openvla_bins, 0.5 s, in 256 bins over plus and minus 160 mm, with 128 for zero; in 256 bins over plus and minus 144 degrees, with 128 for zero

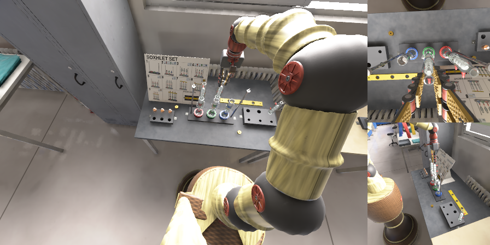R 215 -221 768, 0 41 91, -99 -9 5, 19. Base. Camera 1736, 0 -42 -91

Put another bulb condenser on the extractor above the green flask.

128 132 137 128 128 128 28 128 128 128
